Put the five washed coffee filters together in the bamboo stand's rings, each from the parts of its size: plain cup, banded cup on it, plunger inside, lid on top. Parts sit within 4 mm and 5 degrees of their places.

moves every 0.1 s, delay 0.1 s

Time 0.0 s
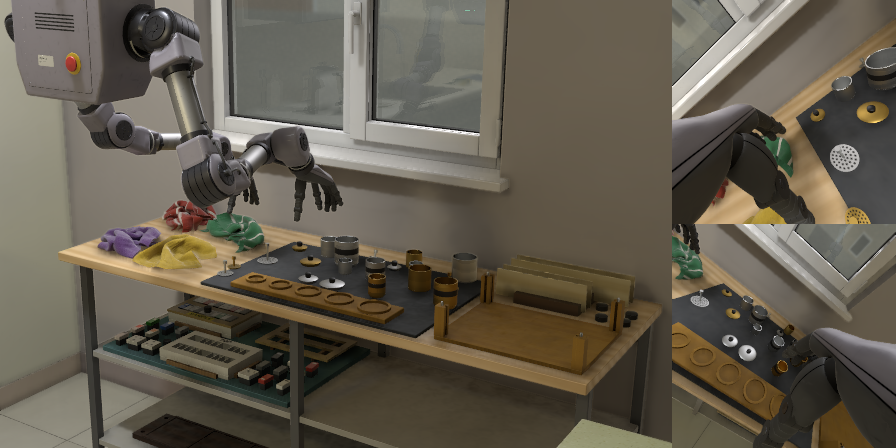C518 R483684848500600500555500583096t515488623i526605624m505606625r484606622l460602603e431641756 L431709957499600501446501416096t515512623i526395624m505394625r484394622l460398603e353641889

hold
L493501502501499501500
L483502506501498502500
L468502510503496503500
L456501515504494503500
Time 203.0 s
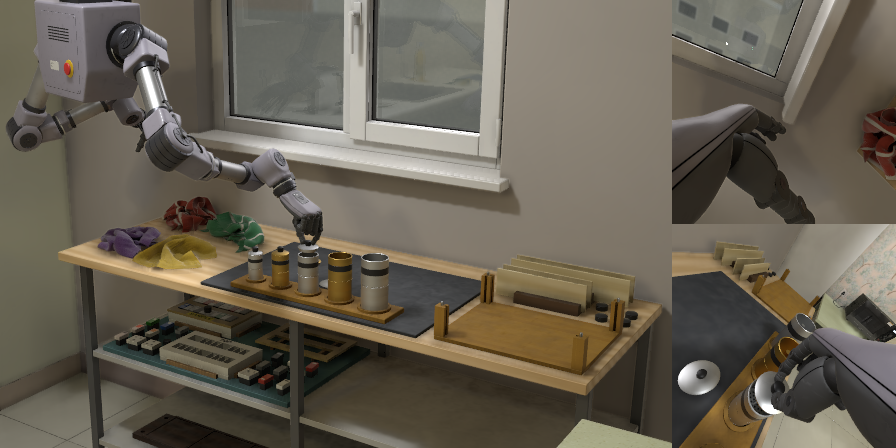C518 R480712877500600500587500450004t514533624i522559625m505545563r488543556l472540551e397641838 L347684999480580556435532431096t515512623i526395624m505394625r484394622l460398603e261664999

Rt504513496
R500502500
R500505501
R499508501
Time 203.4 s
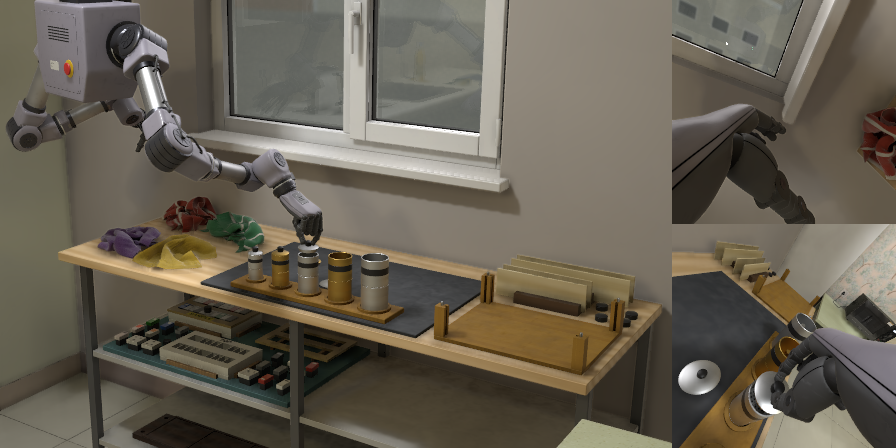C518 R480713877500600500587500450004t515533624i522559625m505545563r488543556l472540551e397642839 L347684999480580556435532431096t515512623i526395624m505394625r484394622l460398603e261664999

R499508501
R500508500
R501507500
R500506500
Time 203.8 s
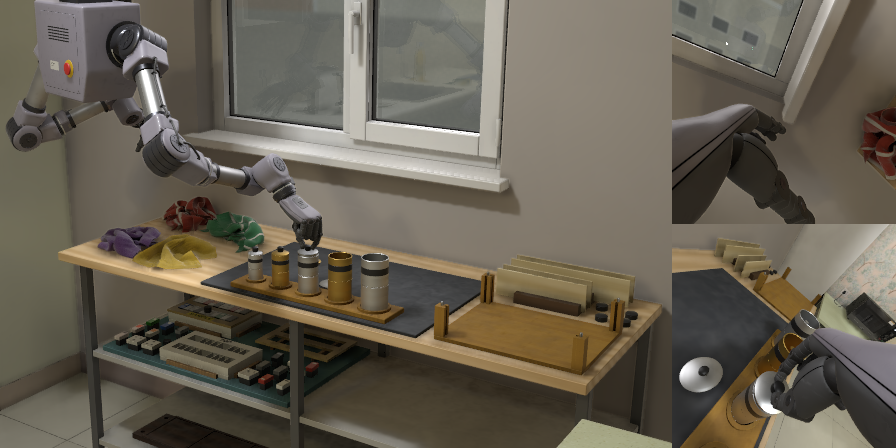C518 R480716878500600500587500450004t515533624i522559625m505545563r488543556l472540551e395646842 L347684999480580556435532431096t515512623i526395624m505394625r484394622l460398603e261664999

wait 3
Rt502510497i499490497
Rt501503499i500497499
Rt500499500i500501500
hold
Rt500499500i500501500
hold
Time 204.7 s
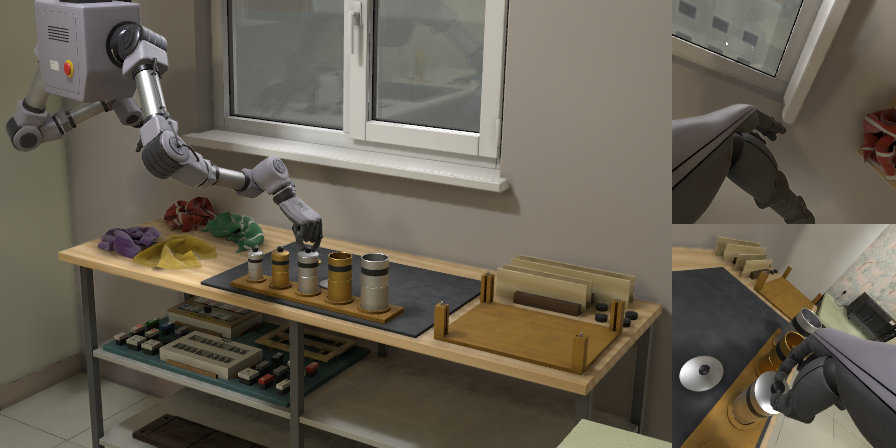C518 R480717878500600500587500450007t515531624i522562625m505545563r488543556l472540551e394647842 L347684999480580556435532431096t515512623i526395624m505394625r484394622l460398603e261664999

Rt500497500i500503500
Rt501493500i501507500m500499503r500499503l500499502
Rt500493500m500500506r500499505l501498505
Rm500500506r500499505l501498506
Rm500500506r500499505l500499505
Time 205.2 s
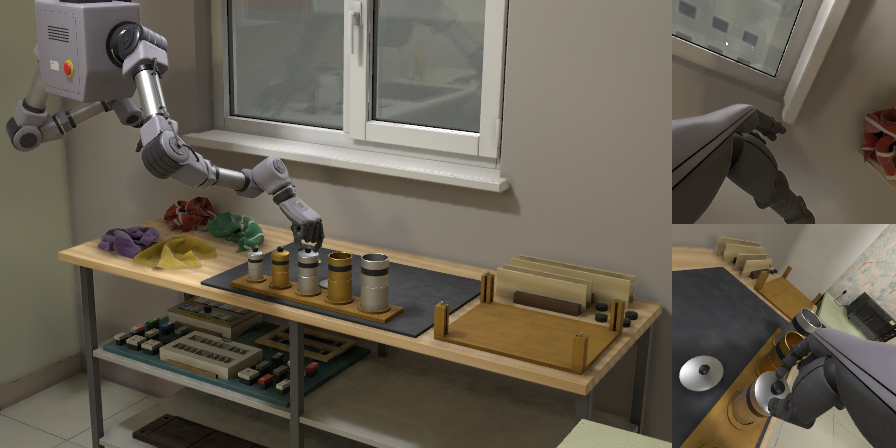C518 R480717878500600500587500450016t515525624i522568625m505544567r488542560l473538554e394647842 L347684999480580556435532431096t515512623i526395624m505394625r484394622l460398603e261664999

Rm500499505r500499505l500500503
R500499501r500499504l500500502
R500496507m500500502
R500493517i500501500
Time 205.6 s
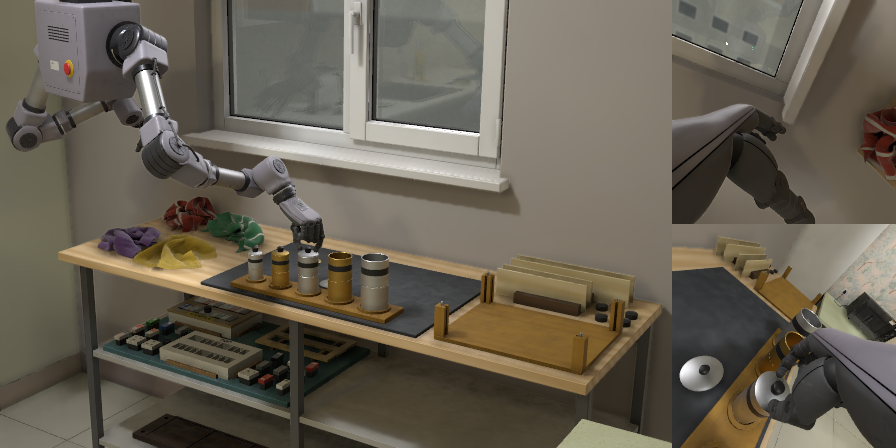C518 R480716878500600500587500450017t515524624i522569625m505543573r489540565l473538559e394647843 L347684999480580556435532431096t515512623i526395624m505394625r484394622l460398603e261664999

R500496533
R500503546
R499508555
R499510557
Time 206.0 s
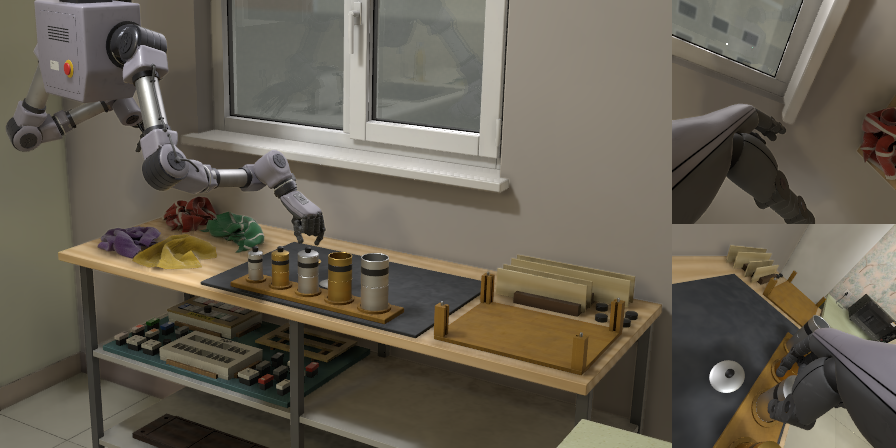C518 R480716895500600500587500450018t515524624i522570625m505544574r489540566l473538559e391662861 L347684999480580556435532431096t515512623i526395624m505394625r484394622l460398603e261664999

R499510557
R500510556
R500510557
R499510557
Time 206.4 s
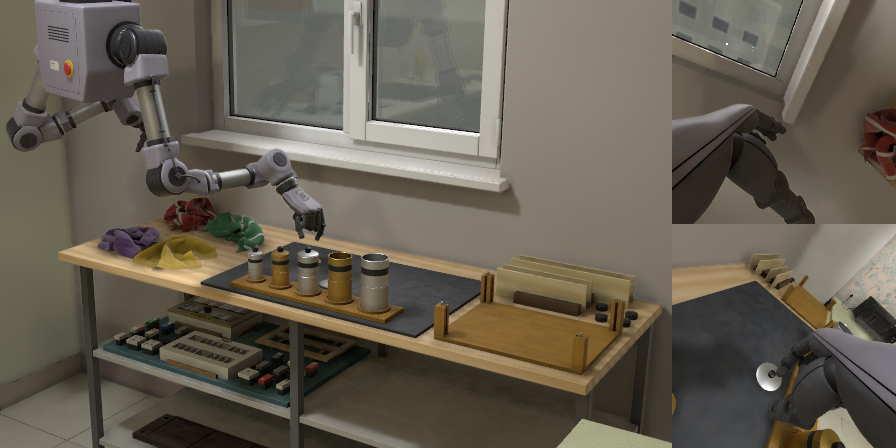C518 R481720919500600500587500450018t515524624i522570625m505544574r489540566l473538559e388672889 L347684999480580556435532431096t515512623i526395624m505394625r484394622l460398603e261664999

R499511555
R499514555
R500522548
R500529540
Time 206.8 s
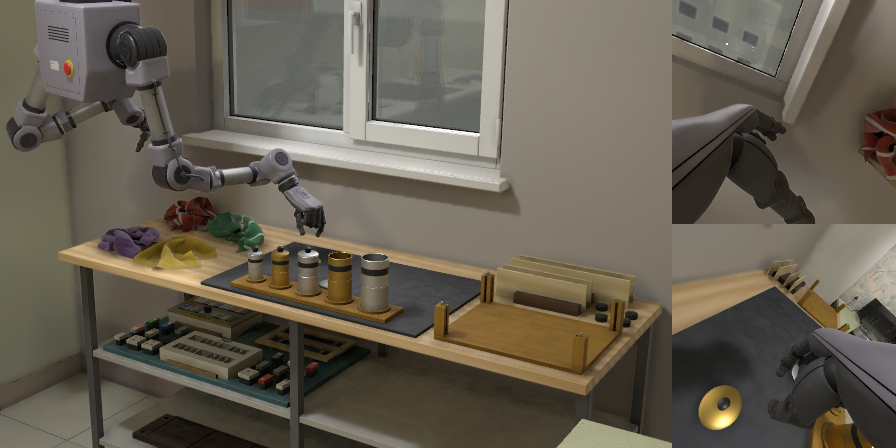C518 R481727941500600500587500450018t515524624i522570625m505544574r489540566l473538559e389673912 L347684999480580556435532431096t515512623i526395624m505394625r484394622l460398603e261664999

R500529524
R499525512
R499515503
hold
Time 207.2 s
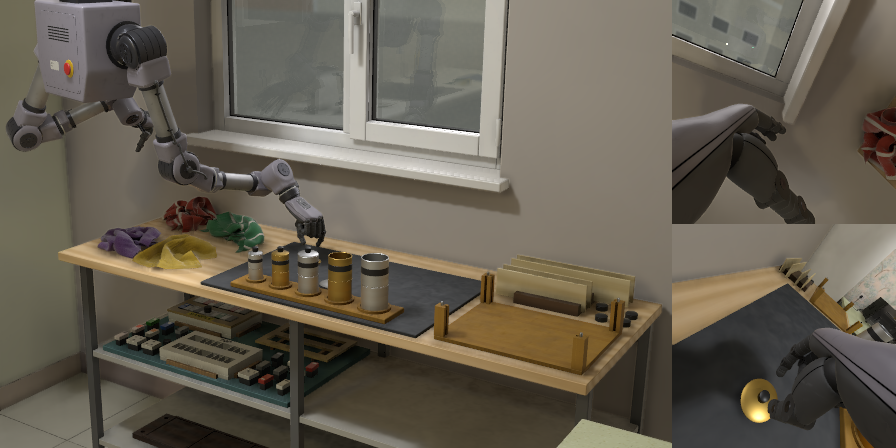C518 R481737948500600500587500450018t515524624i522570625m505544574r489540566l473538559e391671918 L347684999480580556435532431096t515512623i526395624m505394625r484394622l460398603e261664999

hold
hold
R501510499
R501519499
R500522499
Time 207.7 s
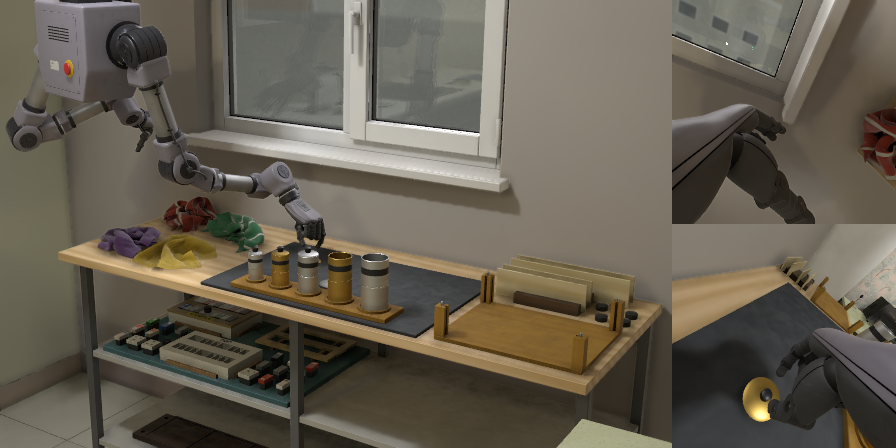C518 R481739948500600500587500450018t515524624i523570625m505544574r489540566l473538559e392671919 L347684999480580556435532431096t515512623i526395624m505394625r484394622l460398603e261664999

R500518500
R500512500
hold
hold
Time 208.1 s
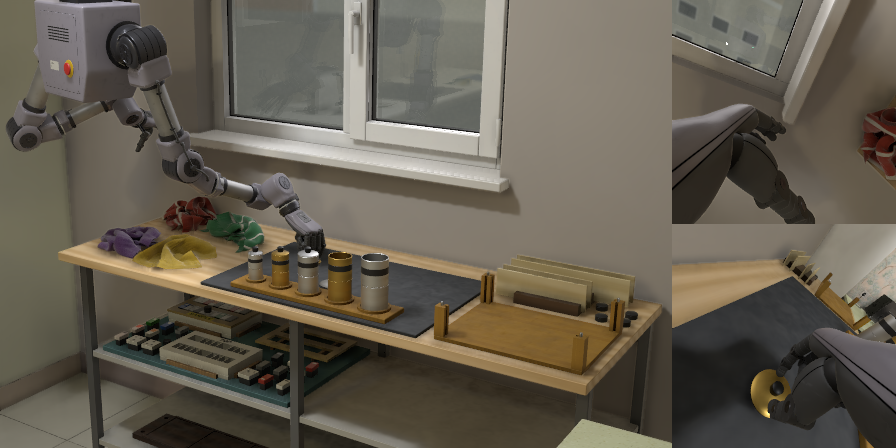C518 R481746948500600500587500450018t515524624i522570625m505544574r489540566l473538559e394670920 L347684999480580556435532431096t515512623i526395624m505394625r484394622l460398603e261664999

hold
Rt500502500i500498500
Rt500504500i500497500
Ri500497500
Rt500503500i500497500
Rt500503500i500497500
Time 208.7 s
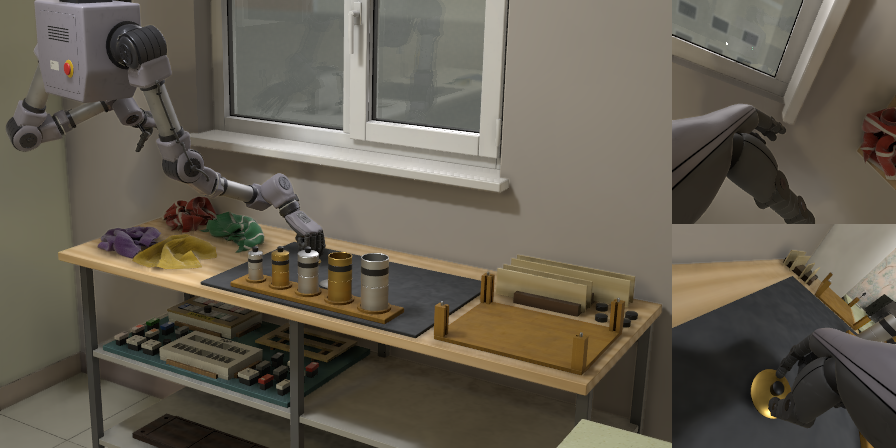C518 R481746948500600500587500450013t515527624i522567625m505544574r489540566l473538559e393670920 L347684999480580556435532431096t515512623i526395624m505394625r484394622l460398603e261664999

Ri500496500
Rt500503500
Rt500503500i500496500
Rt500503500i500496500
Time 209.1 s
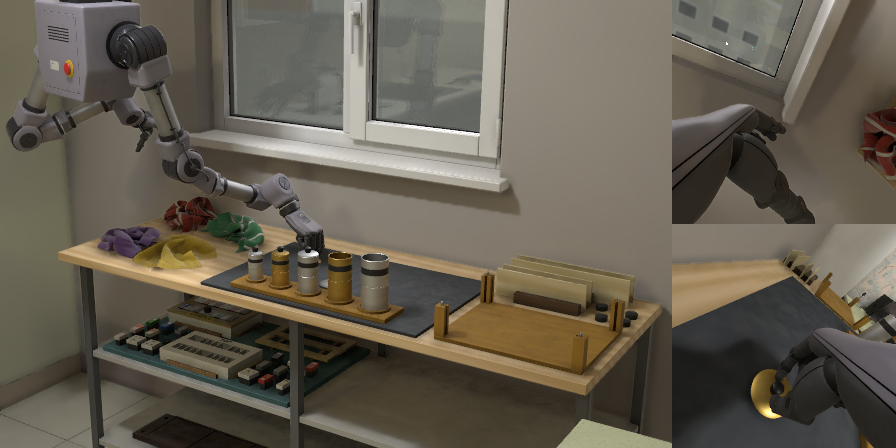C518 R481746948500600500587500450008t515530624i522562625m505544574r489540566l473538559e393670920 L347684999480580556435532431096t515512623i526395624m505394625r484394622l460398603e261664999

Rt500503500i500496500
Rt500501500i500499500
Rt501506498i500494498m500500499r500500499l500500499
Rt501512496i499489495m500500497r500500497l500500497
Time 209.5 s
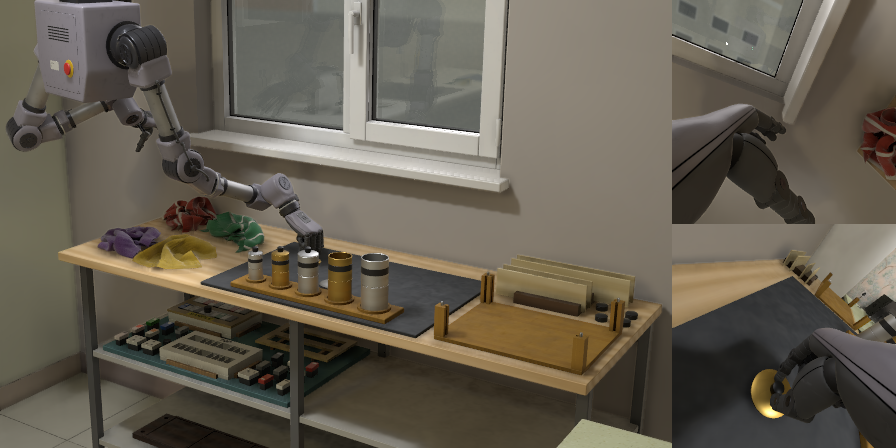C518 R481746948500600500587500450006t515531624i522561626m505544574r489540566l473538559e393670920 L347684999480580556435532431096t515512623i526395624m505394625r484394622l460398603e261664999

Rt502513496i499488495
R500498500t502513496i499487495m500500497r500500497l500500498
R500494500i499488496m500500497r500500497l500500498
R500488499m500500497l500500498
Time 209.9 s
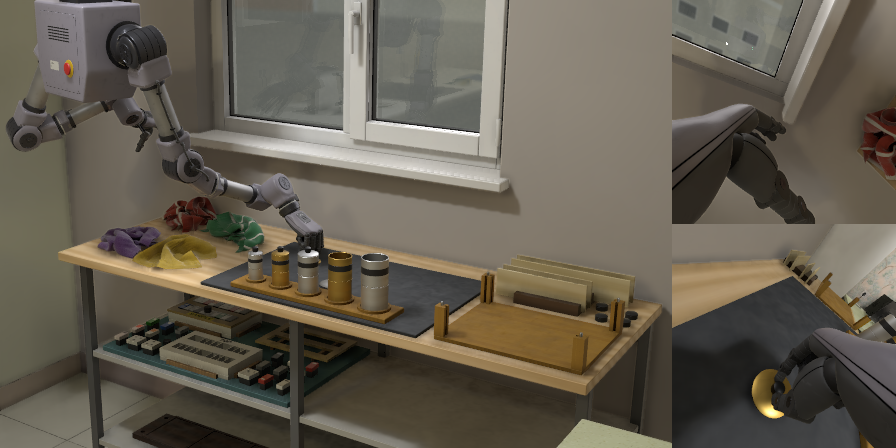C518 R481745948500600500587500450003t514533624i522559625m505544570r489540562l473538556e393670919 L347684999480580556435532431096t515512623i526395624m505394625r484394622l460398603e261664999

R501482498m500500497r500500497l500500498
R502477494
R504472488m500500497r500501497l500501498
R505472479
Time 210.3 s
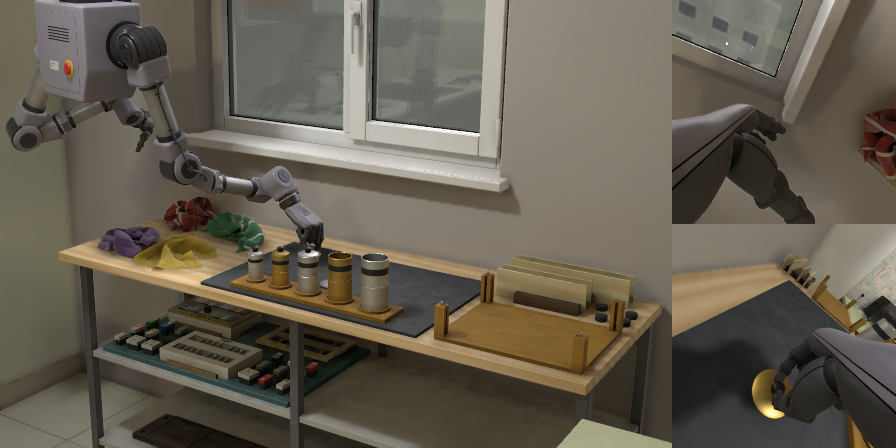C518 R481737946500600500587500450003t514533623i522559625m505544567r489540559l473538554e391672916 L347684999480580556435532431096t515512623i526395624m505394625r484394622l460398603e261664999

R508473470t504512496m500500497r500501498l500501498
R510477464
R511480460
R511483459m500501499r500501499l500501499
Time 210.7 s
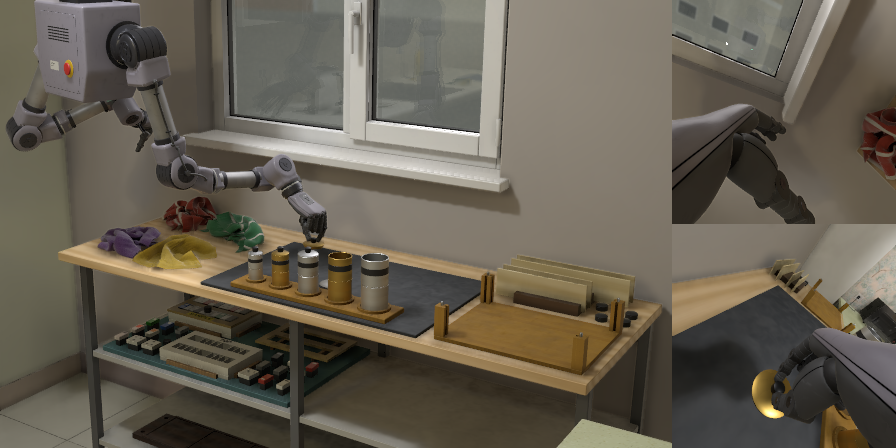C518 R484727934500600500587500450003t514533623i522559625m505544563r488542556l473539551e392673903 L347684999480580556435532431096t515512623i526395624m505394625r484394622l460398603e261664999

R511485458
R511485458
R511485458
R511485459
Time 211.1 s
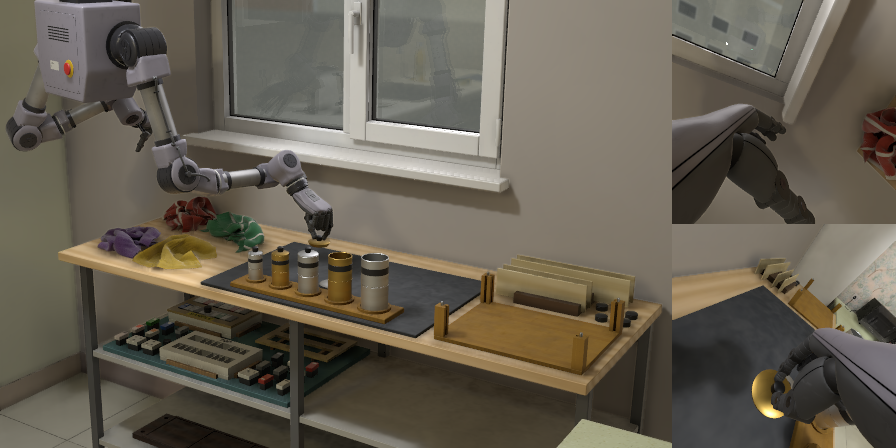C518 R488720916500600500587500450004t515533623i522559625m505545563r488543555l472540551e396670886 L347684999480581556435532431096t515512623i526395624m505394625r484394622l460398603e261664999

R511485459
R511485459
R511484458
R511484459
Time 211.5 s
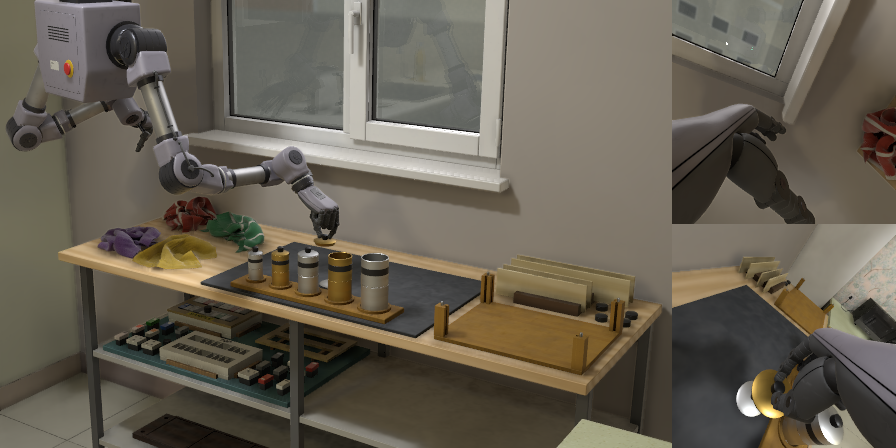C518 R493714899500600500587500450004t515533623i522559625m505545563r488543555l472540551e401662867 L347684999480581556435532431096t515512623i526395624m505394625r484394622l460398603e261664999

R510485459
R511485458
R511485458
R511486460
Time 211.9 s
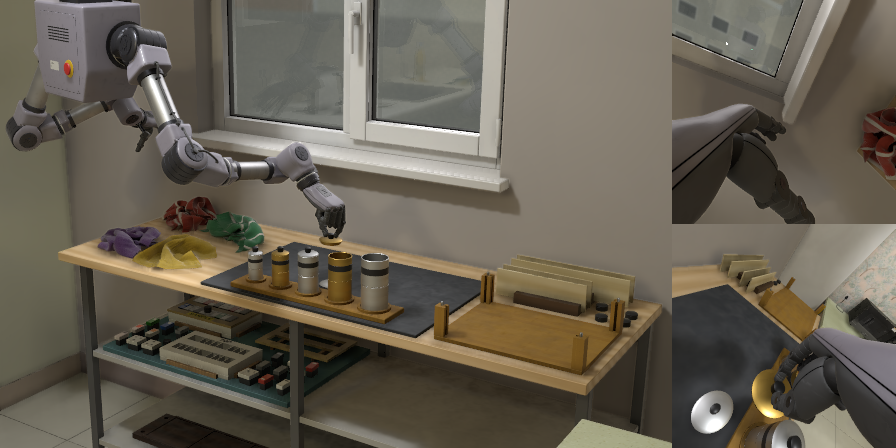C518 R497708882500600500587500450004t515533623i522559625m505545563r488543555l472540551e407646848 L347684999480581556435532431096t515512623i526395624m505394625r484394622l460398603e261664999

R510489462
R508495466
R507502472
R505507481
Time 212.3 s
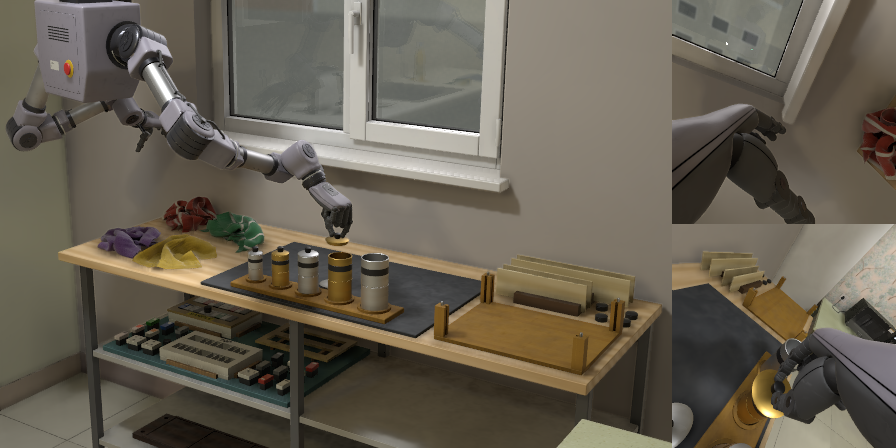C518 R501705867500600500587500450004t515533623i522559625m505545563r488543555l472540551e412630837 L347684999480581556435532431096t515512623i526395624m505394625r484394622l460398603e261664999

R503509490
R501508496
hold
hold
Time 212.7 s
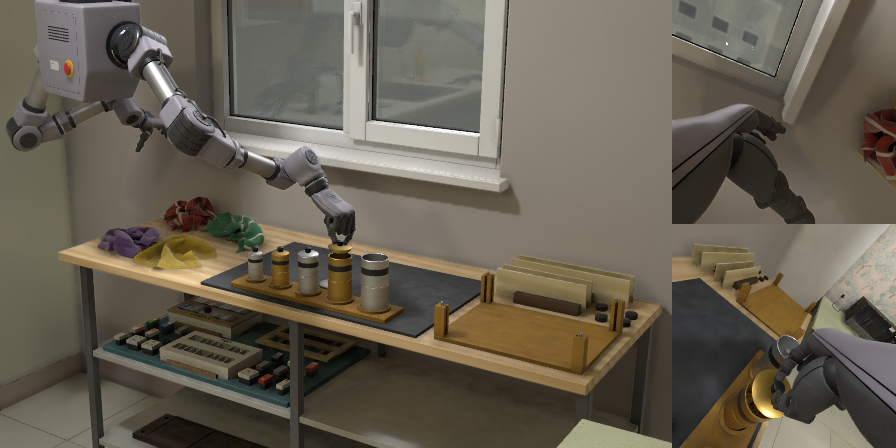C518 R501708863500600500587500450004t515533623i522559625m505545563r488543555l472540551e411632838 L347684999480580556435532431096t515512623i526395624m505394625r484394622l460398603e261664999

R500500500
hold
R500502501
R500505501
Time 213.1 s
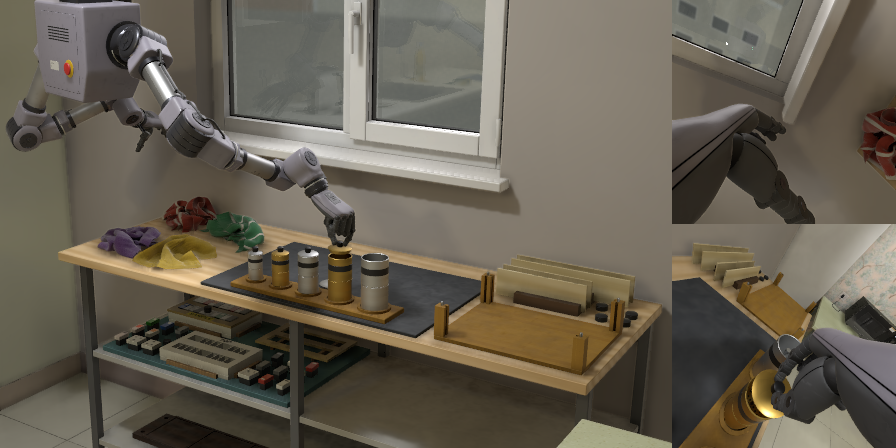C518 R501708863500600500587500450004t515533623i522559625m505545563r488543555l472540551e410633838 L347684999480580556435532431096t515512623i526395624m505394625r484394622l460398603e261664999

R500508501
R500509501
R500508501
R500508500
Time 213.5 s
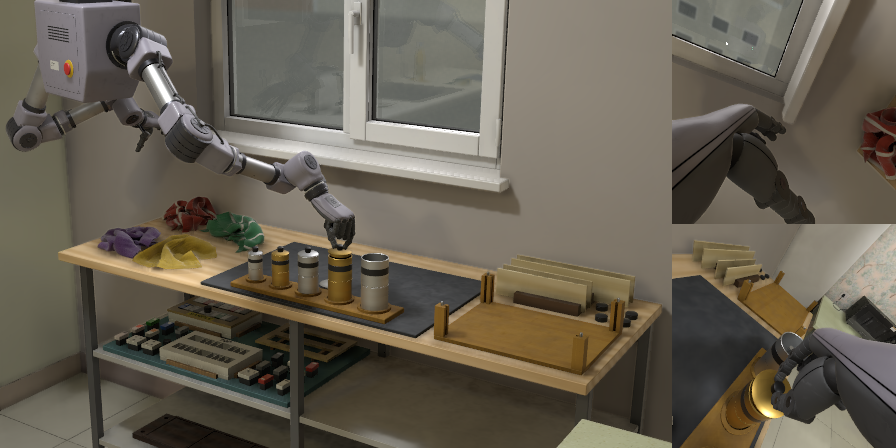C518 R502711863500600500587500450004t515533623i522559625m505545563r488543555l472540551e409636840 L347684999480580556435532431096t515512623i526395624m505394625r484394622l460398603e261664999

R500506500
hold
hold
hold
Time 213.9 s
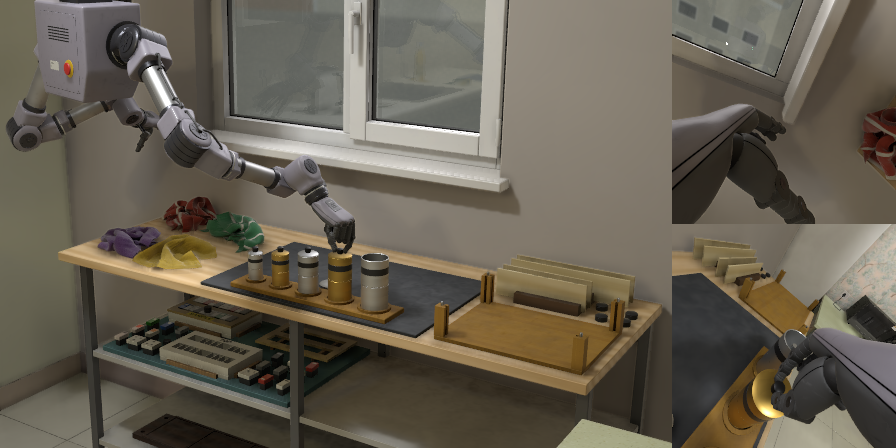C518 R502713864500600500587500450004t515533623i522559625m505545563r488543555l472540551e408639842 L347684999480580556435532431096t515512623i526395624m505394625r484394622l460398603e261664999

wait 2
Rt502509498i499490497
Rt501503499i500497499
Rt500499500i500501500
hold
Ri500501500
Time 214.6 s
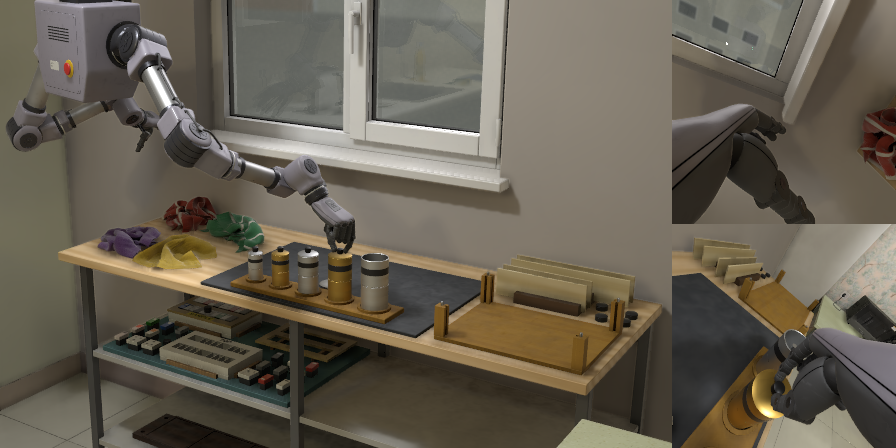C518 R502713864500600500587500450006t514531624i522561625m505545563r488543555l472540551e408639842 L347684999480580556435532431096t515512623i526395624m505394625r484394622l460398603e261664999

Rt500499500i500501500
Rt500497500i500503500
Rt501492500i501508500m500499503r500499503l500499502
Ri501507500m500499507r500498506l501498505
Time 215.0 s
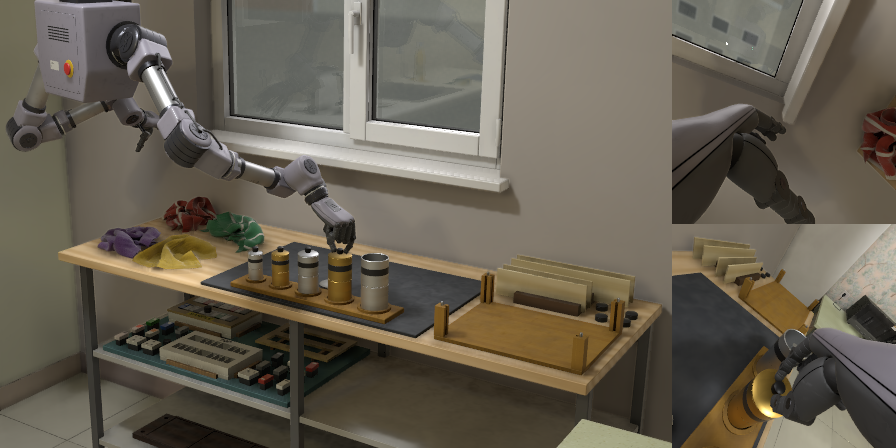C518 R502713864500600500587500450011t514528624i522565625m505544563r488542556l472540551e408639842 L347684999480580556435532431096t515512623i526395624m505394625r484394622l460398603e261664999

Rm500498507r500497507l501498507
R500499501m500500506r500499506l500499505
R499492505t500500501m500500505r500500504l500500504
R498487512500499500500r500500503
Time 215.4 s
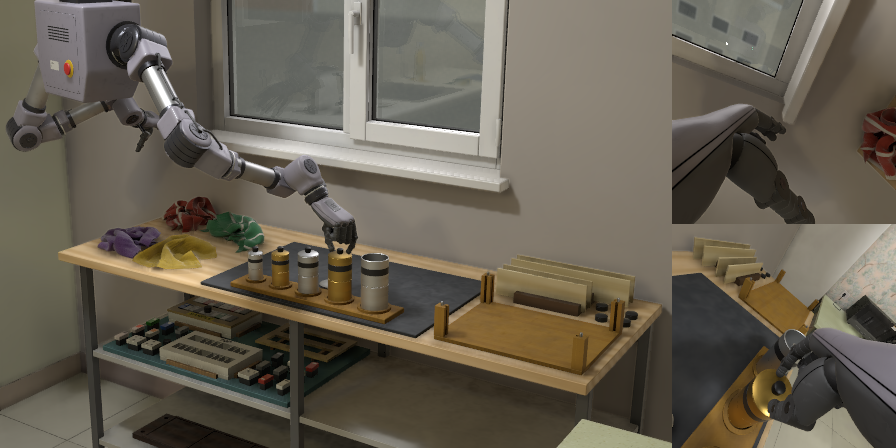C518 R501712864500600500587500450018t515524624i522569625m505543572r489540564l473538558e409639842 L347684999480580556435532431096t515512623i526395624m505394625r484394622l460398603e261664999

R496492527500497500500r500500502
R494504541500496500500
R492513551500495500500
R492519551500495500500
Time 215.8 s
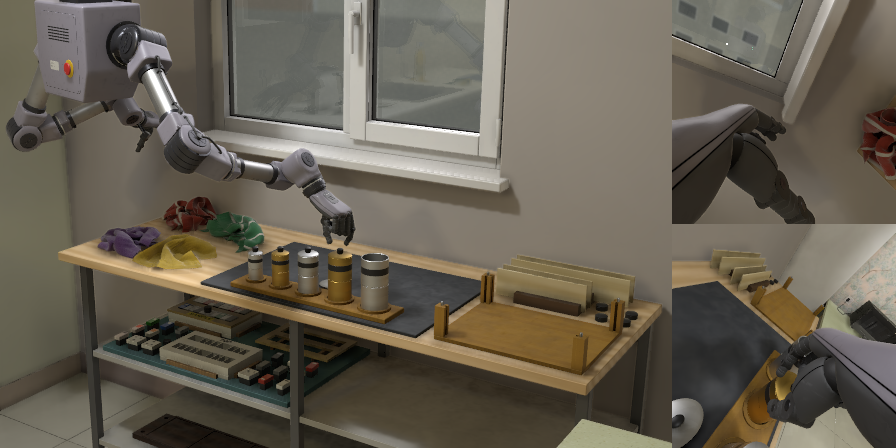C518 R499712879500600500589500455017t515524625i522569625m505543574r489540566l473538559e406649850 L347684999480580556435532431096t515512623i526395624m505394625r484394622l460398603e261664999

R493525548500495500500
R493531543500495500500
R495538532500495500500
R496544520500495500500
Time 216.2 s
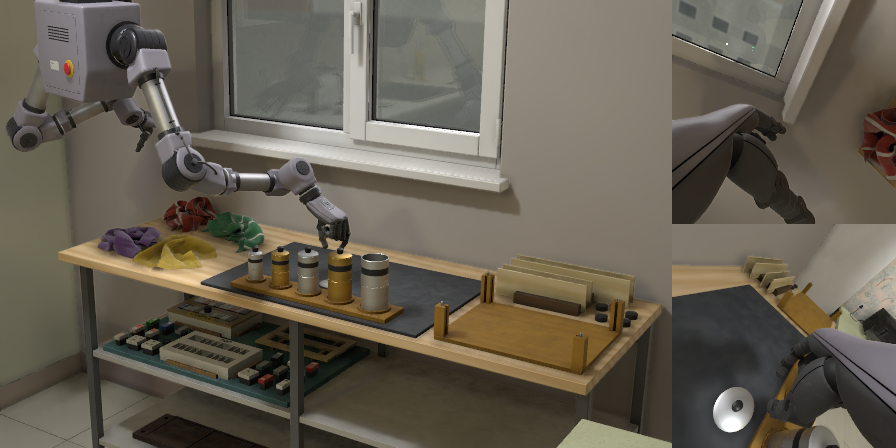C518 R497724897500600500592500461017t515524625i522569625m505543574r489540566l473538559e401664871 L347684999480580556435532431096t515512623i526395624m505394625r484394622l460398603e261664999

R498539509500496500500
R499528502500497500500
R500514499
hold
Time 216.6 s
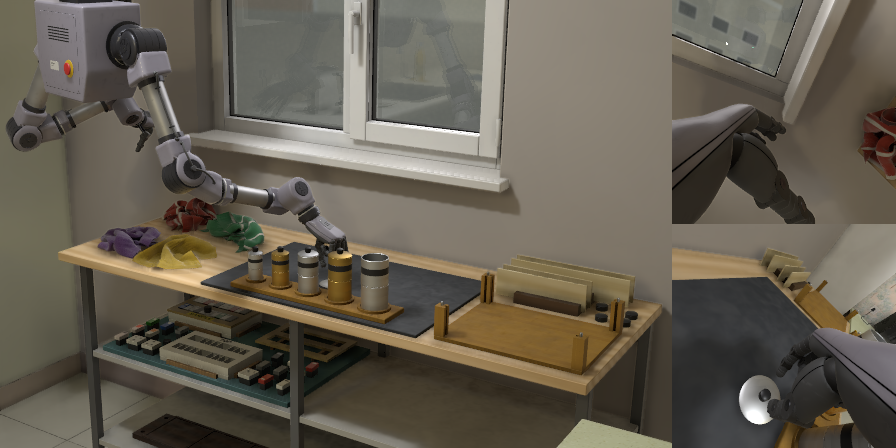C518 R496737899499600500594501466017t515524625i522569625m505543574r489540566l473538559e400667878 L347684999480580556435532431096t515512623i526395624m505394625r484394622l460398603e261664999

hold
hold
R501509500
R502519500501500499500
R501522500
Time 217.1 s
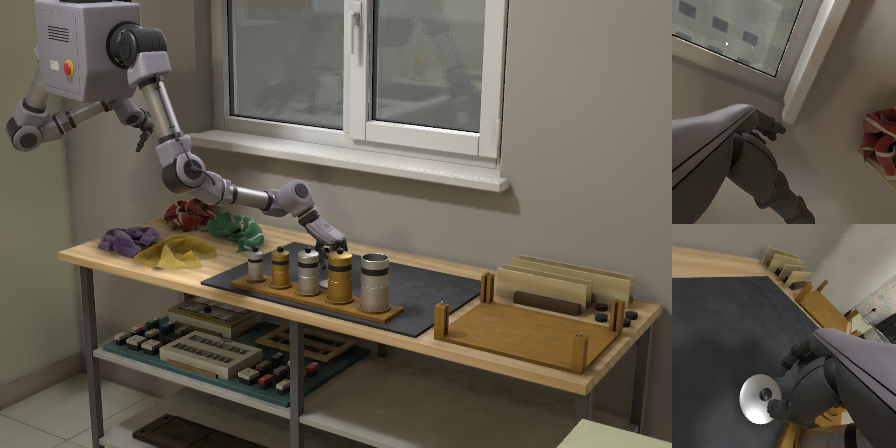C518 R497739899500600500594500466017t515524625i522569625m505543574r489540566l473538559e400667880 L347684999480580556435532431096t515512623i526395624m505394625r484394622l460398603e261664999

R500518499
R500511500
hold
R500500500
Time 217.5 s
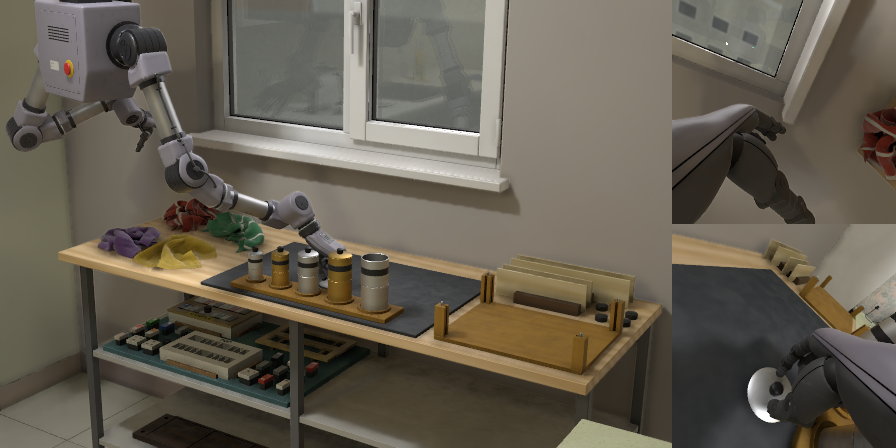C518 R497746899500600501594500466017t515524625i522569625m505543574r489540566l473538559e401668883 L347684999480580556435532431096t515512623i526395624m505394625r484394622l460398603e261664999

hold
Rt500502500i500499500
Rt500505500i500496500
Rt500505500
Rt500505500i500496500
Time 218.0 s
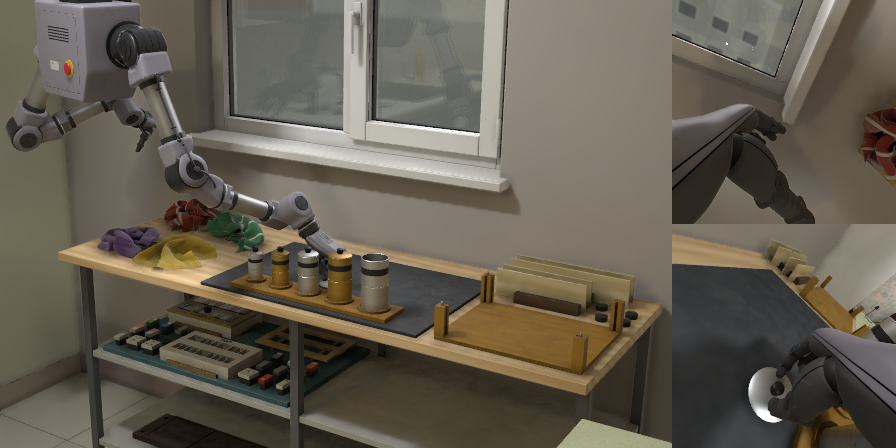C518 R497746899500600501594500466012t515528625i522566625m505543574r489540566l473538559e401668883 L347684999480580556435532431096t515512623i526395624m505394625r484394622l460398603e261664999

Rt500505500i500496500
Rt500504500i500496500
Rt500505500i500496500
Rt500505500i500496500
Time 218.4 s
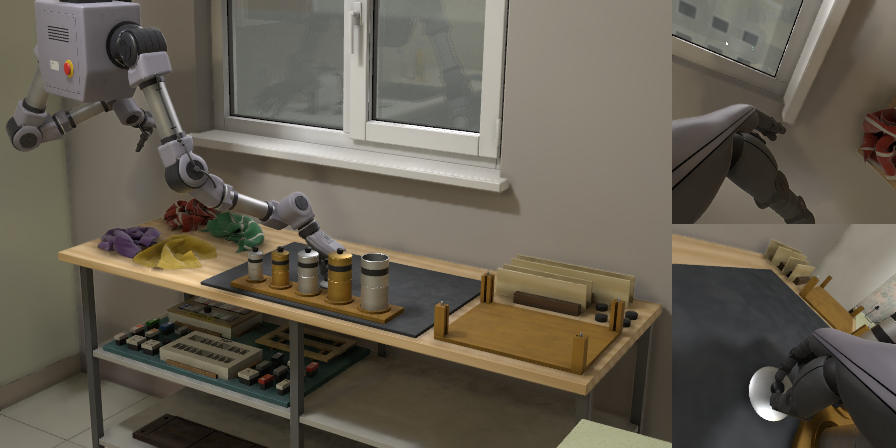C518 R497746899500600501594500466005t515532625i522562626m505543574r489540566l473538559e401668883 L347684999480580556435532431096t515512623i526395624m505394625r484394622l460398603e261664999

Rt500503499i500498499
Rt501507498i500494498m500500499r500500498l500500499
Rt501511496i499489496m500500497r500500497l500500497
Rt501512496i499488496r500500497
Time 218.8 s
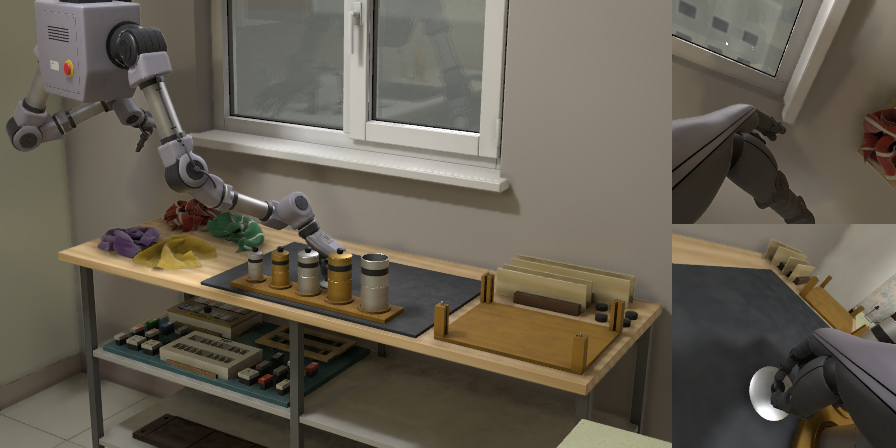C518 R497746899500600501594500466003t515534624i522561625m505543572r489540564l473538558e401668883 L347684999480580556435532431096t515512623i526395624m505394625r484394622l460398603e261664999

Rt502513496i499487496m500500497r500500497l500500498
R500496500m500500497r500500497l500500498
R500491500i499487495m500500497r500500497l500500498
R500484500m500500497r500500497l500500498
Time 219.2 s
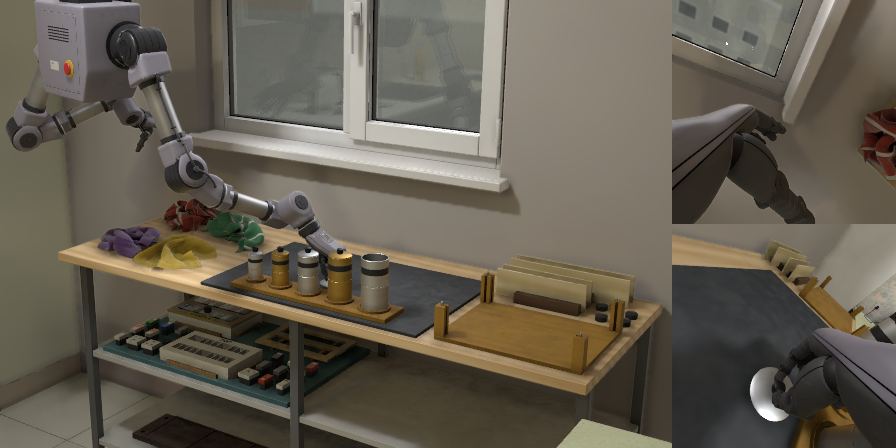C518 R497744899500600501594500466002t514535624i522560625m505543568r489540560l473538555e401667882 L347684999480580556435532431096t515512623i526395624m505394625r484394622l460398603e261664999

R500477500t504514496i499487495m500500497r500501497l500501498
R500471500m500500497l500501498
R501466500m500500497r500501498l500501498
R500465500
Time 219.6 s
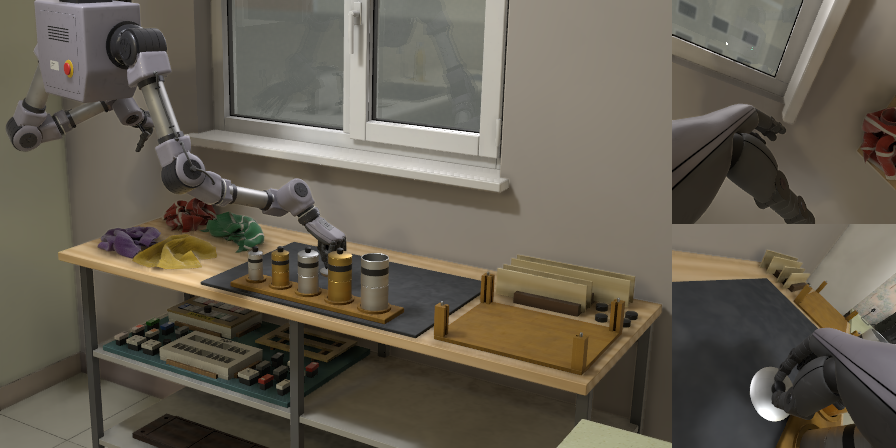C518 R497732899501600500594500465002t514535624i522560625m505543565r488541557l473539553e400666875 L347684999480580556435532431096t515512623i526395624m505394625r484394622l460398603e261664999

R500465500
R501465499t504514495m500501499r500501499l500501499
R503465496
R506467490
